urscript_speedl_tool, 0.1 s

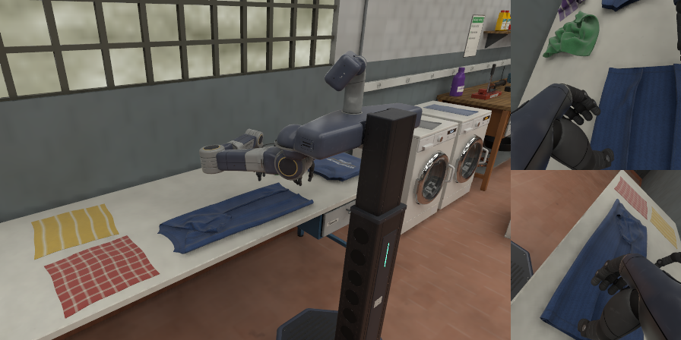R 232 692 1473, 0 100 0, -78 0 -62, 52, tips 15 13 125, 21 80 125, 4 80 125, -13 80 121, -28 83 110. L 30 684 1510, -2 99 -11, -23 -11 -97, 51, tips 15 -14 124, 21 -80 125, 4 -80 125, -13 -80 122, -28 -83 109. Base. Camera 1611, 0 40 92, 100 0 0

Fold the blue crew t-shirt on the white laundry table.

speedl(in_tool([0.004, 0.008, 0.033, 0.00, 0.00, 0.00]), a=5) # right
rq_move(118) # right
set_thumb([0.000, 0.000, 0.000]) # right
set_index([0.000, 0.000, 0.000]) # right
set_middle([0.000, 0.000, 0.000]) # right
set_ring([0.000, 0.000, 0.000]) # right
set_little([0.000, 0.000, 0.000]) # right
speedl(in_tool([0.050, -0.124, 0.025, 0.16, -0.04, 0.66]), a=5) # left
rq_move(118) # left
set_thumb([0.000, 0.000, 0.000]) # left
set_index([0.000, 0.000, 0.000]) # left
set_middle([0.000, 0.000, 0.000]) # left
set_ring([0.000, 0.000, 0.000]) # left
set_little([0.000, 0.000, 0.000]) # left
set_base([0.000, 0.000, 0.00])
